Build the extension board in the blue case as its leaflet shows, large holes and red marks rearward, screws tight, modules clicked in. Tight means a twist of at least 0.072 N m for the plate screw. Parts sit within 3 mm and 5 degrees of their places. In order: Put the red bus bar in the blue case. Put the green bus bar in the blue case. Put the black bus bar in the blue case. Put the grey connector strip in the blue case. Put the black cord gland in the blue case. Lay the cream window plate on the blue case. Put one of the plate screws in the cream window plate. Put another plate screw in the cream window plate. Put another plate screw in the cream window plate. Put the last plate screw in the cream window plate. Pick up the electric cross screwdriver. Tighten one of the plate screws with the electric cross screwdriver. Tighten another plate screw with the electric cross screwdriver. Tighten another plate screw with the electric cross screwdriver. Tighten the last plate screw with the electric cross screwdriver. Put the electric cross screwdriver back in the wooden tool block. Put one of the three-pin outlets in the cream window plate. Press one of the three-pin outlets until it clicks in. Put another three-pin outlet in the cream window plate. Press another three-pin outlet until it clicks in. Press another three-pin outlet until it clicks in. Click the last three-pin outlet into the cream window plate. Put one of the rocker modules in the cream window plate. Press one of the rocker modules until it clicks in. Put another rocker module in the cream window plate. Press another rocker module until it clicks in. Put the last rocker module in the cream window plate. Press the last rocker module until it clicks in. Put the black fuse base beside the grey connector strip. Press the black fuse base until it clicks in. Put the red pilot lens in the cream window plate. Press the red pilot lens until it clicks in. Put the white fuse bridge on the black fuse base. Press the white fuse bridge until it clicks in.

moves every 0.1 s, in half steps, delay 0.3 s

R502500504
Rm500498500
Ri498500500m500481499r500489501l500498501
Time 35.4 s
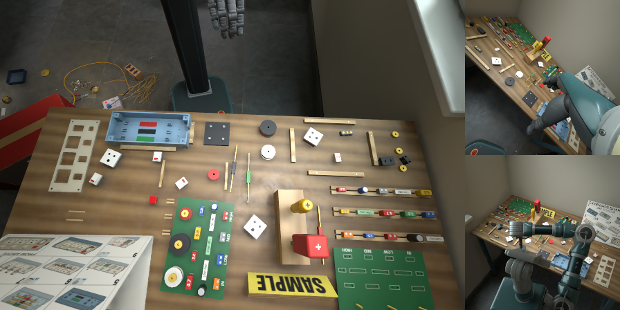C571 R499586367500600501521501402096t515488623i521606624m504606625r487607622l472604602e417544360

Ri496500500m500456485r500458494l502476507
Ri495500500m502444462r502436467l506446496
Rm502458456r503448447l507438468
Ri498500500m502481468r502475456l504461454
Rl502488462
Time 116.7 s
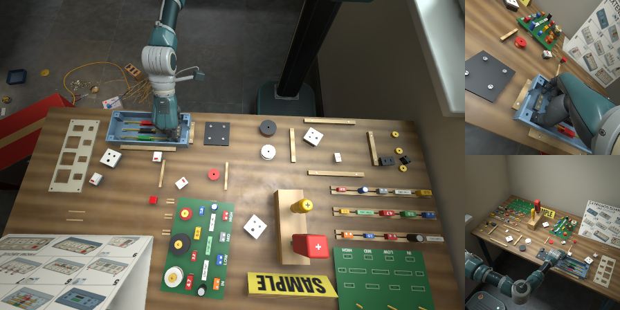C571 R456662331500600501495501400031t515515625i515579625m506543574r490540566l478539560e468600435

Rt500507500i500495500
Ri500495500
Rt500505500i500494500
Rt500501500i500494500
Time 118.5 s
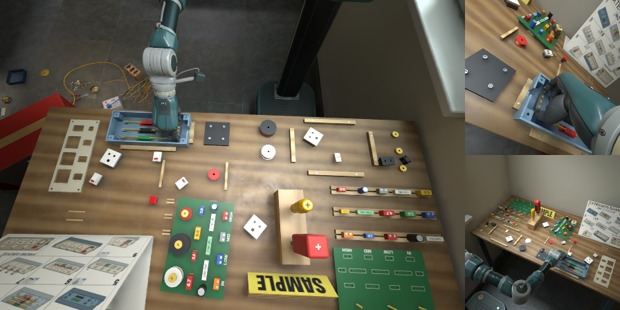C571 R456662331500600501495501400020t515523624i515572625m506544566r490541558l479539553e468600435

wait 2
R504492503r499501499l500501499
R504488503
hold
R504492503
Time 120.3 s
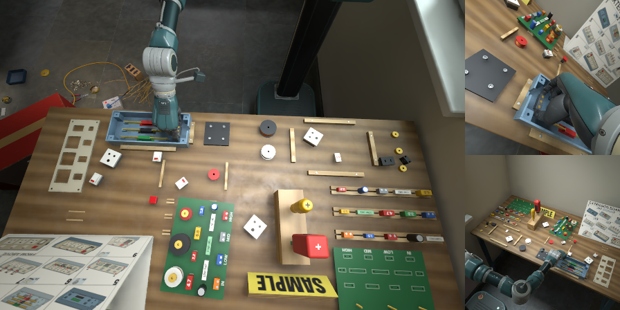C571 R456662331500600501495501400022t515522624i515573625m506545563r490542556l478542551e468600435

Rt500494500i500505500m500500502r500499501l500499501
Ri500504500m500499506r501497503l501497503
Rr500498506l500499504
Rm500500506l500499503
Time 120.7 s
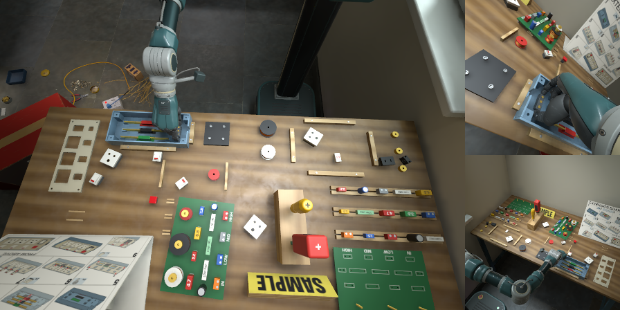C571 R456662331500600501495501400027t515519624i515576625m506545563r490542556l478541551e468600435

Rm500500506l500500506
Rr500500502l501499504
Rr500500502l501500504
Rm500500501r500500502
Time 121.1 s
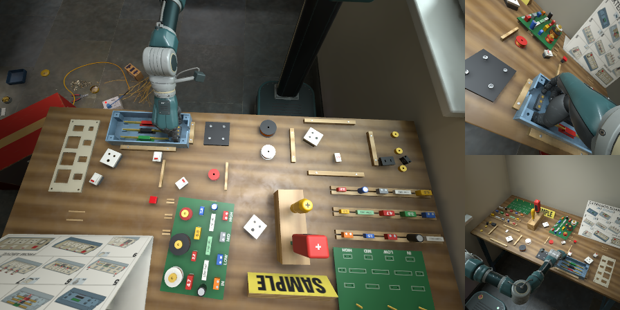C571 R456662331500600501495501400032t514515624i515579625m506544572r490540562l478539557e468600435

Rr500500502
R503494501r500500502
R503480501r500500502
R503462501
R502454504
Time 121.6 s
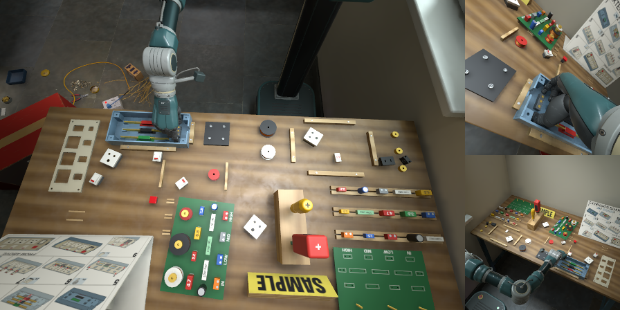C571 R456662331500600502495501400032t514514624i515579625m506544574r490540565l479539559e468600435

R502454504t500503500i500497500
R504454503t500509500i500491500
R503450501t500512500i500488500
R503450501t501503500i501497500
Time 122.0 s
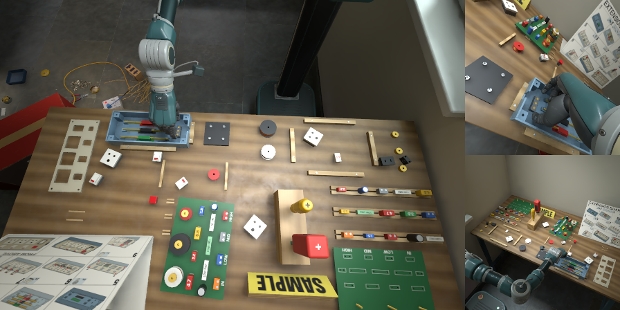C571 R456653331500600501495501400030t515516624i515578625m506544574r490540566l479539559e467596436

R503454501t501508498i501492498m500500499r500500498l500500499
R502472504t500502500i500497500m500500501r501500500l500499500
R502488504t500503499i500496499m500500501r500501500
Rt501507499i501492499m500500498r500501498l500500499
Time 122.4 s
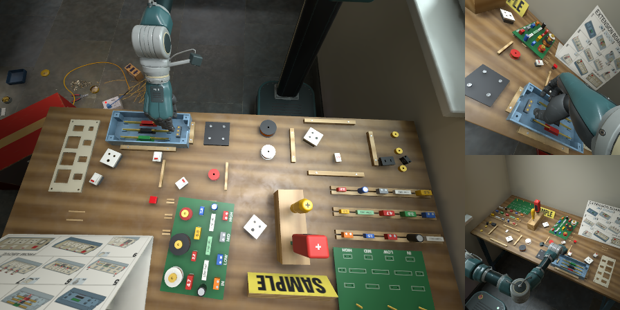C571 R456644331500600501495501400018t515523624i516570625m506544574r490540566l479539559e467592436

Rt500499500i500501500m499500500r500500501l500501500
Rt500504500i500496500m500500499r500499500 B501500501
Rt499498501i499503501m500500502r500499502l501500501 B505497508
Rt500505499i500495499m500500499r500500499l501500499 B511493522
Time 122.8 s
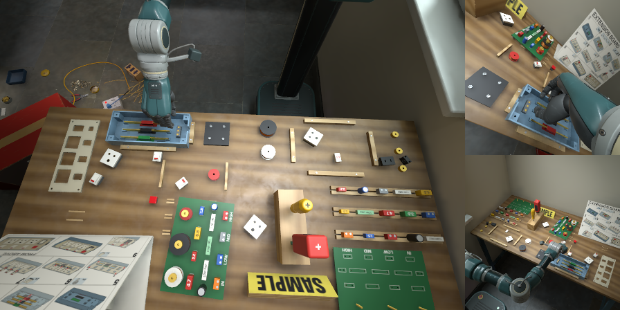C571 R456643331500600502495502400008t516530623i516562624m506543573r490541564l478539558e467592436

Rt500498501i499503501m500500501r500500501l500499500 B520487540
B528483555
Rr500500501l500500501 B534480565
B536479571
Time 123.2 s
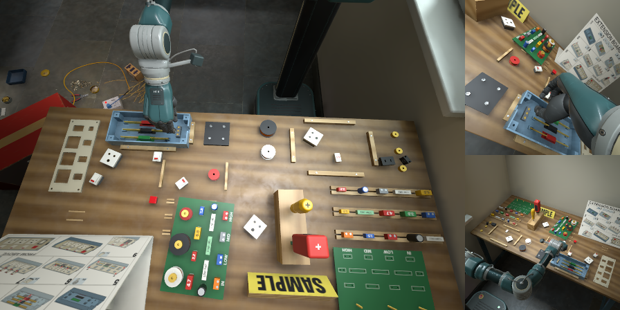C571 R462643316500600501503501400009t515530624i515564625m506543573r490540566l479539559e465592425

B537478573
B536479570
B533481564
B528484554
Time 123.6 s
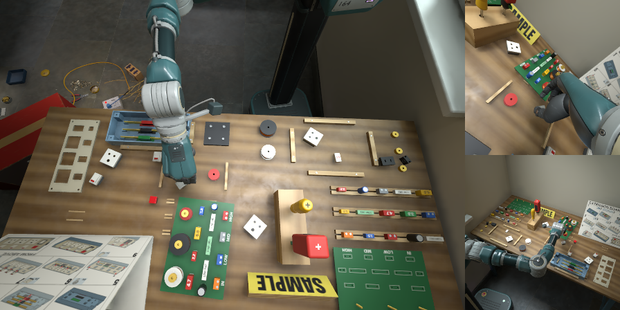C571 R483643276499600501523502403012t515527625i515566626m506543574r490540566l479539560e464592385

B520488541
B512492525
hold
hold
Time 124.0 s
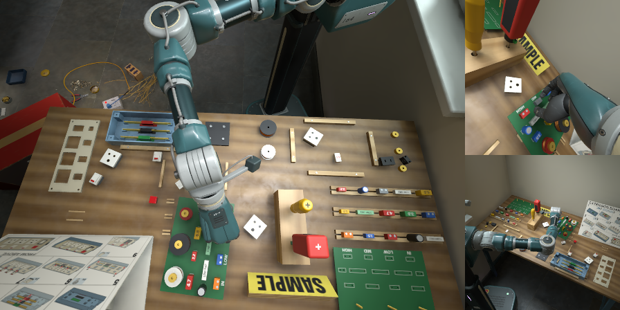C571 R502643252499600502536502407012t515527625i515566626m506543574r490540566l479539560e469591353

hold
hold
hold
hold
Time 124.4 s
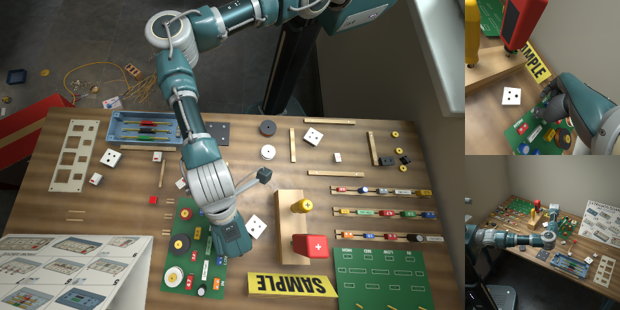C571 R504643251499600501538501407012t515527625i515566626m506543574r490540566l479539560e469591351

hold
hold
hold
R502480504
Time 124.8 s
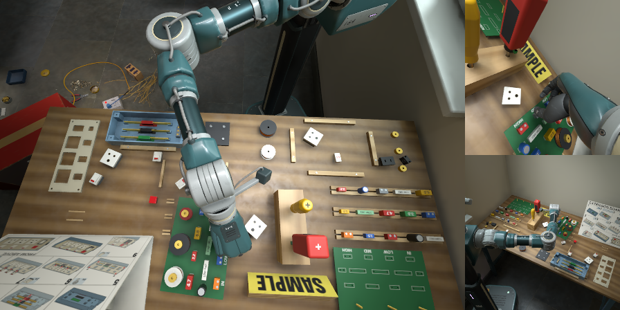C571 R504643251499600501538501407012t515527625i515566626m506543574r490540566l479539560e470592350

R502458504
R502424504
R505402504
R516388510500494500500
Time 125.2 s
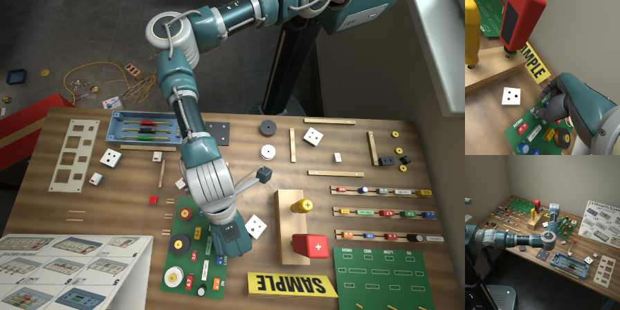C571 R504639251499600501538501407012t515527625i515566626m506543574r490540566l479539560e470591350

R537390519502488499500
R566406531500478500500
R589430542500470500500
R606460549500464500500
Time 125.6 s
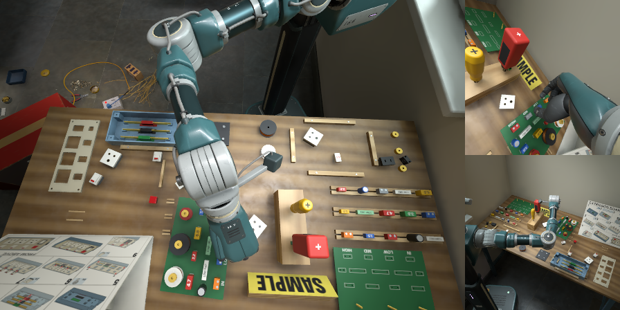C571 R508618252499600501541501409012t515527625i515566626m506543574r490540566l479539560e472594347

R614482552502460499500
R615494553502460499500
R616498555499460498500
R616498555499460498500
